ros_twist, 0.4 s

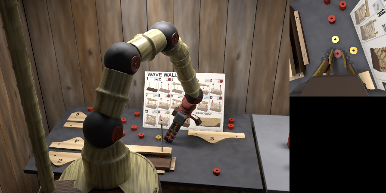R 540 -252 30, 18 39 -91, 91 -42 0, 27. Camera -888 -145 1015, 88 1 -47, -2 -100 -4

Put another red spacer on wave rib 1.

twist: {linear: {x: -0.006, y: 0.001, z: 0.058}, angular: {x: 0.00, y: 0.00, z: -0.02}}
gripper: {position: 0.016}
